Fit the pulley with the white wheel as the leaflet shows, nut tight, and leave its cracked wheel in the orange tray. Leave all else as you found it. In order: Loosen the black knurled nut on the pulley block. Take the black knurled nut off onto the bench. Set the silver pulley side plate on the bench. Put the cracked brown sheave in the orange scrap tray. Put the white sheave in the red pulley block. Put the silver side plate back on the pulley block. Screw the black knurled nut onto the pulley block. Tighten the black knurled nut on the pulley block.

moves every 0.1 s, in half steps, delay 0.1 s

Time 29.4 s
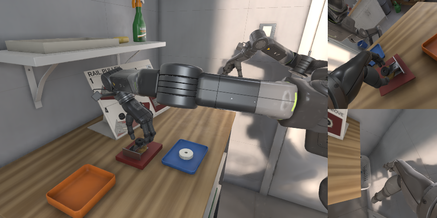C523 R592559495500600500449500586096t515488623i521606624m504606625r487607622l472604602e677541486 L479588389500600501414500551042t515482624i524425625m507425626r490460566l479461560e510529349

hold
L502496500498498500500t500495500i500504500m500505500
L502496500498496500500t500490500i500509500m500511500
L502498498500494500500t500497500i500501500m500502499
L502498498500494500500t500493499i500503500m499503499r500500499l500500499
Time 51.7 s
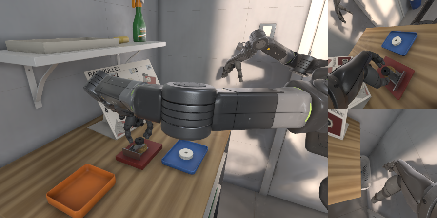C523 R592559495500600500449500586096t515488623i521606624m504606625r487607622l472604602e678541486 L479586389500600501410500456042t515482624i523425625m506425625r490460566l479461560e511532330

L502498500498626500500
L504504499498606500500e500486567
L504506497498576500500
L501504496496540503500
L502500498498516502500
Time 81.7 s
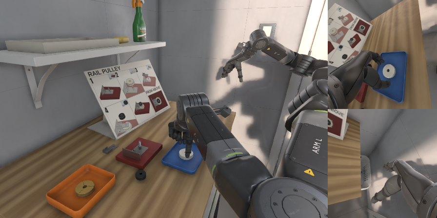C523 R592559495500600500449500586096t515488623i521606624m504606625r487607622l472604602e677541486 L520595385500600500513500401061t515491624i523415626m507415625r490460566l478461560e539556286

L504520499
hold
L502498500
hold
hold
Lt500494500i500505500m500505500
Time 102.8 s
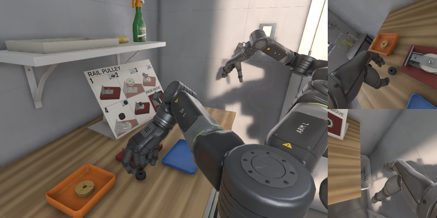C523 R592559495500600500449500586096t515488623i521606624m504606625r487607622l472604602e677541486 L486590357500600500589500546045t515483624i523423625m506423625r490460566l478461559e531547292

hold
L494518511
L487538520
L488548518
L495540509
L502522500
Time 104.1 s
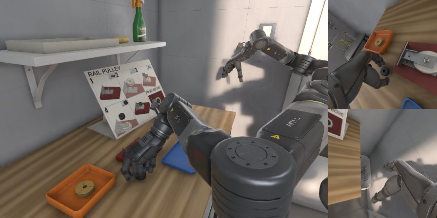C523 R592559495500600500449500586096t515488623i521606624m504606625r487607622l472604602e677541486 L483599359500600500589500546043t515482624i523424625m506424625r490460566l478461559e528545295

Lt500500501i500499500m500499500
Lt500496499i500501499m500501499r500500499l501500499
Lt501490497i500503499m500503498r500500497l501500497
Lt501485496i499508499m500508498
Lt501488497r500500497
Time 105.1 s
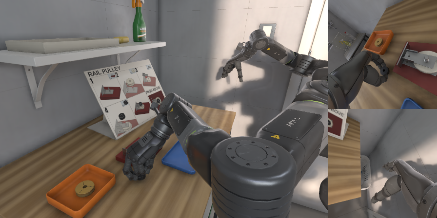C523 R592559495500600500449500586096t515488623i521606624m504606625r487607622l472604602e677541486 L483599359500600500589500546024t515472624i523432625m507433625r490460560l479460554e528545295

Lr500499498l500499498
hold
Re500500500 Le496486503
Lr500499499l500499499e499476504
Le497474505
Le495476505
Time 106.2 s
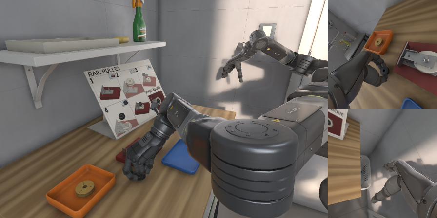C523 R592559495500600500449500586096t515488623i521606624m504606625r487607622l472604602e677541486 L484599359500600500589500546024t515472624i523432625m507433625r490458556l478458551e528537296

Le499476504
Le499476504
Le497476508
Le499472506
Le498472510
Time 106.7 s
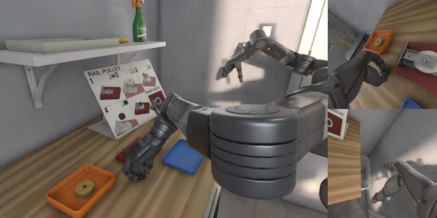C523 R592559495500600500449500586096t515488623i521606624m504606625r487607622l472604602e677541486 L484599359500600500589500546024t515472624i523432625m507433625r490458556l478458551e527532297

Le498468512
Le498470512
Le498466514
Le500464512
Le498462516
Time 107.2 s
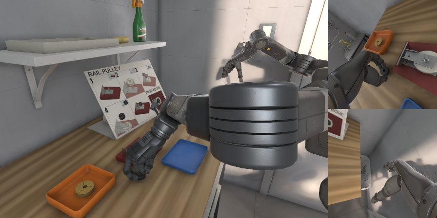C523 R592559495500600500449500586096t515488623i521606624m504606625r487607622l472604602e677541486 L483599359500600500589500546024t515472624i523432625m507433625r490458556l478458551e527524299

Le499460518
Le499456522
Le500452526
L502496500e501450532
Le502446538
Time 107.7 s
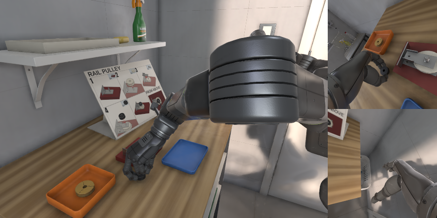C523 R592559495500600500449500586096t515488623i521606624m504606625r487607622l472604602e677541486 L483599359500600500589500546024t515472624i523432625m507433625r490458556l478458551e527514304

L502482500t500490498i499507498r500499499e508448527
L502460500e516456514
L503438504500496500500e522464499
L503428508500492500500e520470499
L498428527500474500500e496490517
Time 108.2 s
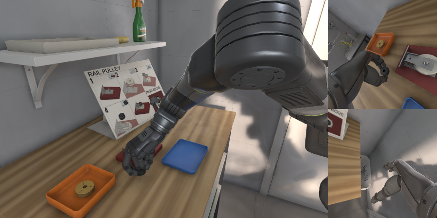C523 R592559495500600500449500586096t515488623i521606624m504606625r487607622l472604602e677541486 L483593360500600500589500546024t515473624i523433625m507433624r490457556l478458551e529503308

L493436548500454500500e466512543
L493458564500440498500e445524577
L492478568500436498500e448512597
L494492568500434500500e463488621
L493496576500428502500e476476641
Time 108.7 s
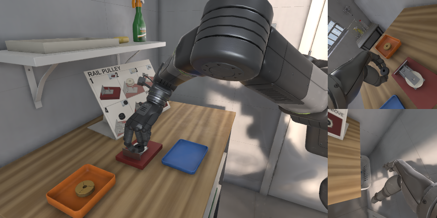C523 R592559495500600500449500586096t515488623i521606624m504606625r487607622l472604602e677541486 L482581370500600499566500575024t515473624i523433625m507433624r490457556l478458551e523503321

L492496586500422502500t501488497e482486652
L493504578502432500500e486504627
L496512555502450500500
L500510526502474500500
L501502508
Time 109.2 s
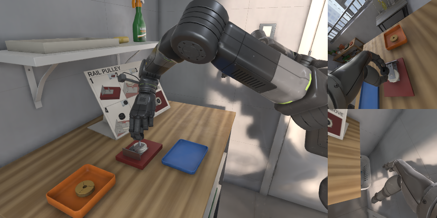C523 R592559496500600500449500586096t515488623i521606624m504606625r487607622l472604602e677541487 L480582388500600499517501599024t515473624i523433625m507433624r490457556l478458551e519501351

hold
hold
hold
hold
hold
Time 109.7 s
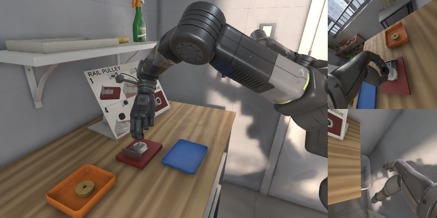C523 R592559495500600500449500586096t515488623i521606624m504606625r487607622l472604602e677541487 L480583389500600500513500599024t515473624i523433625m507433624r490457556l478458551e518502353

hold
L502504502
L503512504
L503516504
L502512502
hold
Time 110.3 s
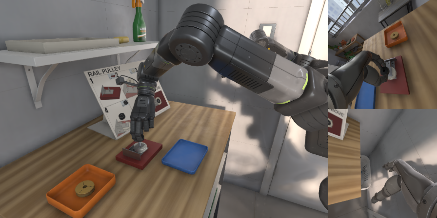C523 R592559495500600500449500586096t515488623i521606624m504606625r487607622l472604602e677541487 L480585390500600500513500599024t515473624i523433625m507433624r490457556l478458551e518503354

hold
hold
L504504499
L504510499
L502510498
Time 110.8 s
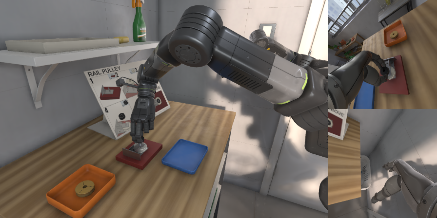C523 R592559495500600500449500586096t515488623i521606624m504606625r487607622l472604602e677541487 L480587390500600500513500599024t515472624i523433625m507433624r490457556l478458551e518503354

L502502500
L502498500
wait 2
L502498500500522500500
L502498500500548500500
L502498500500582500500
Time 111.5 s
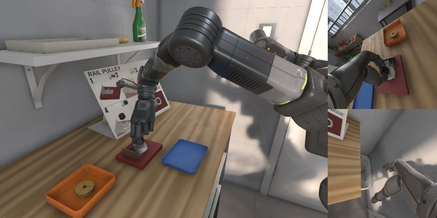C523 R592559495500600500449500586096t515488623i521606624m504606625r487607622l472604602e677541487 L480588390500600500521500598024t515472624i523433625m506433624r490457556l478458551e518503353

L502498500502606500500
L502498500502620500500
L502498500500624500500
L500498500500622502500t502488497m499504499e510526379
L500498500500622502500e518536374
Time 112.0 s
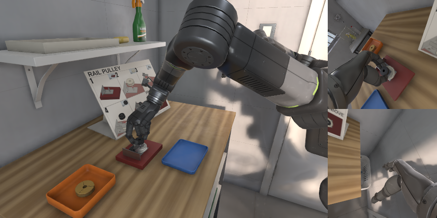C523 R592559495500600500449500586096t515488623i521606624m504606625r487607622l472604602e677541487 L480588389501600500584500554024t515473624i523433625m506434624r490457556l478458551e519502335

L502498502500622500500e527532383
L502500502500620500500e535512410
L502498502500602500500
L502498502502586500500e528474474
L502500502502572500500e519470495
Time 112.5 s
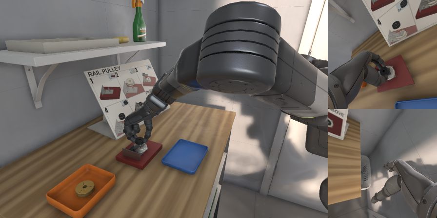C523 R592559495500600500449500586096t515488623i521606624m504606625r487607622l472604602e677541486 L480588389500600499592499461024t515473624i523434625m505434624r490457556l478458551e525506311

L502498502502568500500
L500498500500562502500e500530474
L500498500500560502500e489578453
L502498502500560500500e484606450
L502498502500566498500m501502500e481612466
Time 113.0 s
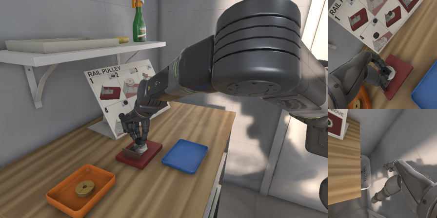C523 R592559495500600500449500586096t515488623i521606624m504606625r487607622l472604602e677541486 L479588389499600500558500418024t516473624i523434625m505435624r490457556l478458551e528509306

L502500502500578498500e476612487
L505498503500590498500
L505498503500600498500
L505498503500614498500t499487497
L504498501500622498500
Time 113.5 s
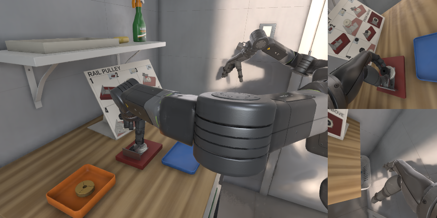C523 R592559495500600500449500586096t515488623i521606624m504606625r487607622l472604602e678541486 L479588389499600500496500400024t516473624i523434625m506435625r490457556l478458551e522532304

L504498501500626498500
L504500501499620496500e458578629
L506500501497618496500
L506498501498602498500t497487497e475506607
L506498501498578498500e482470571
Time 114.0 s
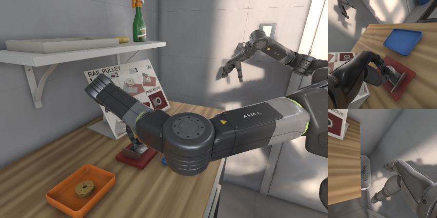C523 R592559495500600500449500586096t515488623i521606624m504606625r487607622l472604602e678541486 L479588390499600501415500447024t517473624i523434625m506435625r490457556l478458551e512551329

L506498499498556498500e488448542
L506498499498546498500e491446534
L506498499498544498500e496448531
L504498499500544498500e497452533
L504498499500552500500e498446539
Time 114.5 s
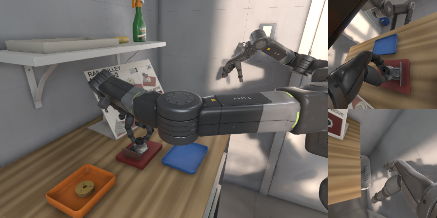C523 R592559495500600500449500586096t515488623i521606624m504606625r487607622l472604602e678541487 L479588390500600500400500496023t516473624i523434625m506435625r490457556l478458551e509542340

L504498499500560500500e500442544
L504496499498566500500e503446546
L506498499498566498500e504458542
L506498499498566498500e505470532
L504498499500560498500
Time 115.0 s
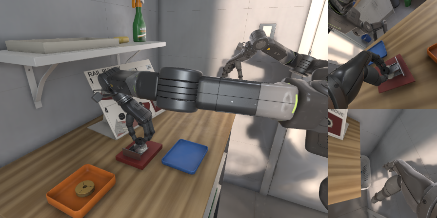C523 R592559495500600500449500586096t515488623i521606624m504606625r487607622l472604602e678541487 L479588390499600500410499543023t515472624i524433625m506434625r490457556l478458551e510529349

L504498497500538498500
hold
Lt498490497
hold
L506498499500500500500
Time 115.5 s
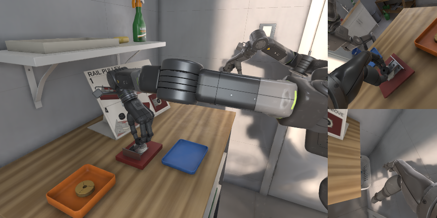C523 R592559495500600500449500586096t515488623i521606624m504606625r487607622l472604602e677541486 L479588390500600500425500566023t514472624i523433625m506434625r490457556l478458551e510527351

hold
Lt500493498i500504499m500502499
L504498499500498500500t500498500i500501500m500501500
L504498499500496500500t500501500i500499500m500499500
L504498499500494500500i500498500m500498500
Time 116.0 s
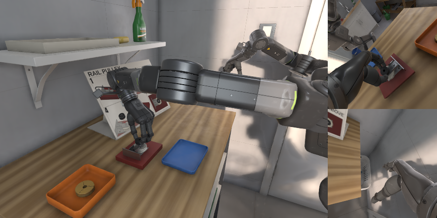C523 R592559495500600500449500586096t515488623i521606624m504606625r487607622l472604602e677541486 L480588390500600500424500565025t514473624i524433625m506434625r490457556l478458551e510527351

L504496499500488500500t500501500i500497500m500497500e501496504
L502490498500468500500t500502500i500497500m500497500
L502484498500440502500t500508500i500493500m500493500r500501502l500501501
L502488498500408502500t501508500i500495500r500502506l501503503
L504494497500382500500t501505500r500501504l501502506e498512444
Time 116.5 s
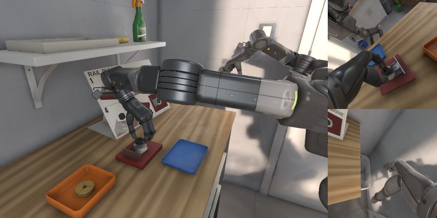C523 R592559495500600500449500586096t515488623i521606624m504606625r487607622l472604602e678541486 L480587390500600500409500542036t514478624i524426625m506428625r490458557l478458551e510527350

L504498497500370500500r500501503l501502505
L504496499502366500500r500501505l500500502
L504496499502368500500l500500502
L502496500502366500500r500500504
L502496500502366500500l501501502
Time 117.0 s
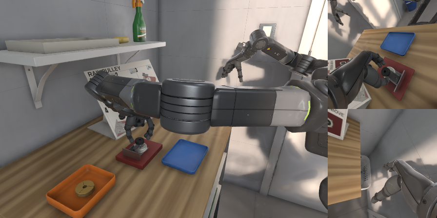C523 R592559495500600500449500586096t515488623i521606624m504606625r487607622l472604602e678540486 L479587389500600499426499433041t515482624i524425625m506425625r490460565l478461557e513534323

L504496499502370502500l500500502
L504494499502376502500l500500502
L504494501502384502500e547552424
L502494502502390502500
L502496502500396502500
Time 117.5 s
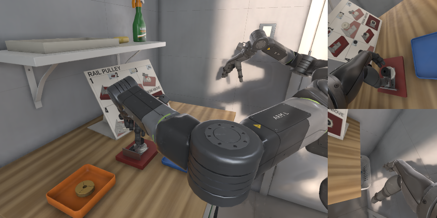C523 R592559495500600500449500586096t515488623i521606624m504606625r487607622l472604602e678541486 L480587389500600499507499400041t515482624i524425625m506425625r490460566l478461560e522543304

L502496502500398502500
L504496501500398502500e505502495
L504498499502396500500
L502496500502392500500
L502498500500386500500
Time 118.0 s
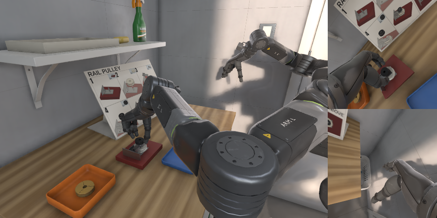C523 R592559495500600500449500586096t515488623i521606624m504606625r487607622l472604602e677541486 L480587389500600500580500439041t515482624i524425625m506425625r490460566l478461560e525546299

L502496502498380500500
L500496502498372500500
L500496500498368500500e446446615
L502498500498366500500e455444622
L502496498496366501500
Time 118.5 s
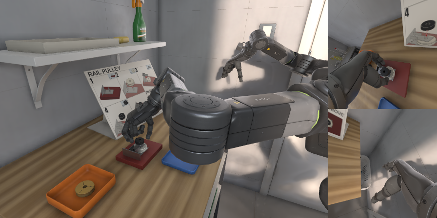C523 R592559495500600500449500586096t515488623i521606624m504606625r487607622l472604602e677540486 L479587390500600501589499545041t515482624i524425625m506425625r490460566l478461560e513534322

L504496497496364501500e475460619
L504500499498374498500
L504502499498396498500e493480574
L504504499500426498500
L504500499500462500500
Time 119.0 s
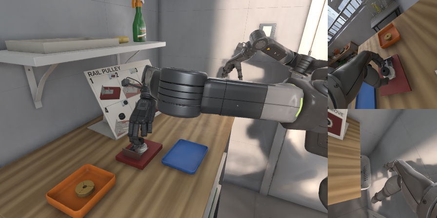C523 R592559495500600500449500586096t515488623i521606624m504606625r487607622l472604602e677541487 L479587390500600500523500597041t515482624i524425625m506425625r490460566l478461560e510529340

hold
hold
hold
L502498500
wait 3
Lt500495500i500504500m500504500
L502498498500502500500t500489500i500509500m500510500e501490504
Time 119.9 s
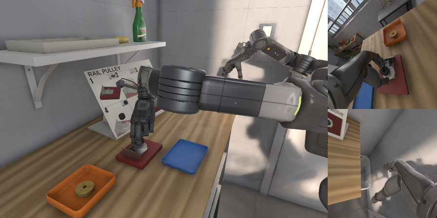C523 R592559495500600500449500586096t515488623i521606624m504606625r487607622l472604602e677541487 L480588390500600500513500599040t515481624i524426625m506426625r490460566l478461560e510528343

L502498498500504500500t500492500m500507500e501492504
L502496498500506500500t501495499i500501500m500502500l501500499
L502496500500506500500t501493498i499502500m500503499r500500497l501500497
L502496500500510500500t501489497i499504499m500504498
L502496500500526500500m500505498r500500497l501500497
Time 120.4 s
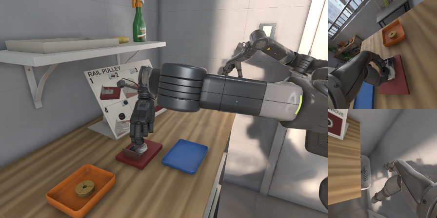C523 R592559495500600500449500586096t515488623i521606624m504606625r487607622l472604602e677541486 L479588390500600500517500599026t515472624i524431625m506432625r490460564l479461558e510527343

L502496498500548500500t500489498i500506499m500507498r500500497l501499497
L502496498500580500500
L502496498500604502500t500489497r500500497l500500498
L502498500500618502500t501488497r500499497l500500498
L502498500500622500500t501487496l500500498
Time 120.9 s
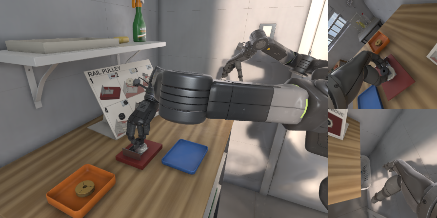C523 R592559495500600500449500586096t515488623i521606624m504606625r487607622l472604602e677541486 L479588389500600500568500574024t515472624i524433625m506433625r490460560l479460554e511529334

L502498500500622500500r500499498l500499498
L502498500500624500500
L502498500502622500500i499505499r500499498l500499499
L502498500502620500500e552558412
L502498500502618500500
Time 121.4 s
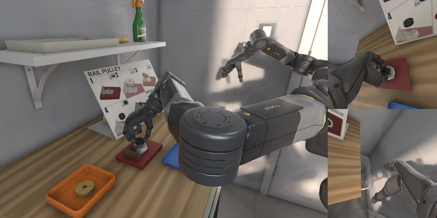C523 R592559495500600500449500586096t515488623i521606624m504606625r487607622l472604602e677541486 L480588389501600499599499483024t515472624i524433625m506433625r490458557l478459552e518540309

L502498502502612502500r499499499l500499499
L502496500502608502500
L502496500502604502500
L502496500500602500500
L502498502500602500500
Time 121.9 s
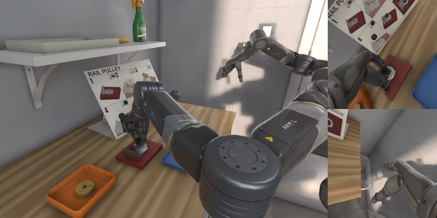C523 R592559495500600500449500586096t515488623i521606624m504606625r487607622l472604602e677541487 L480588389500600500548500412024t515472624i524433625m506433625r490457556l478458551e526547298

L502498502500604500500
L502498502502608500500
L502498502500614500500
L504496501500618500500
L504496501500622500500t498486497e453450608
